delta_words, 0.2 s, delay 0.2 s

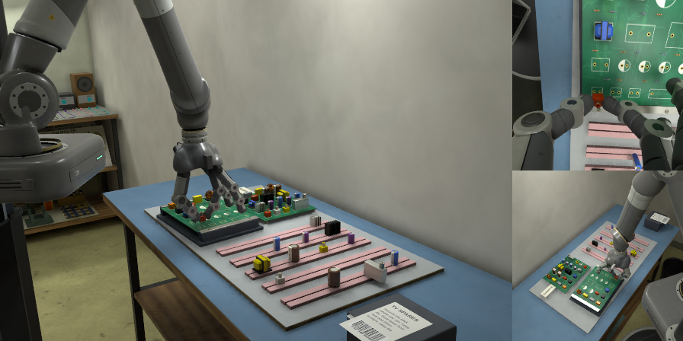R -146 419 1163, 2 100 1, 83 -2 56, 10, tips 0 -17 176, 30 95 176, 0 16 178, -30 95 176. Base. Camera 1301, -1 27 96, 100 3 0

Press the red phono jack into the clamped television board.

R down 2 tipaway 0 close 10t500510496i500501500m500487495r500500500 B500500500
